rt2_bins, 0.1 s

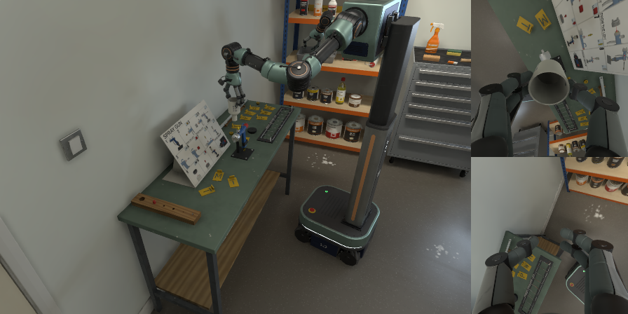R 513 -391 369, 48 -16 -86, -74 -60 -30, 33, tips 0 -26 145, 12 25 147, -12 24 147. L 447 541 353, 0 0 -100, 97 -24 0, 50, tips 0 34 145, 12 -33 146, -12 -33 147. Base. Camera -396 1624 979, 51 -65 -57, -80 -60 -3

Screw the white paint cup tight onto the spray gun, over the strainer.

0 128 128 128 128 128 128 187 128 128 128 128 128 128 128 128 128 128 128 128 128 128 128 184 128 128 128 128 128 128 128 128 128 129 121 129
